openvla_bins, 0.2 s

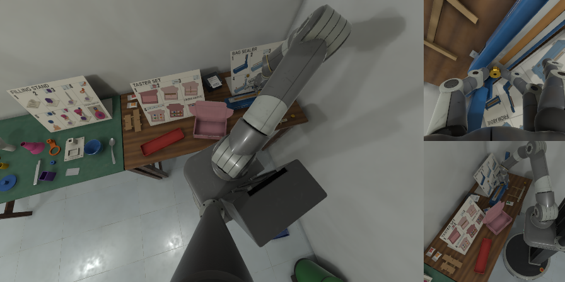R 343 -351 1004, 13 20 97, -78 -58 23, 22, tips 0 -23 175, 30 103 173, 0 23 178, -30 108 170. Camera 912, 0 -36 -93

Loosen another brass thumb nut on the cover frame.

128 127 128 128 151 188 42 128 127 128 128 128 128 128 129 128 128 128 128
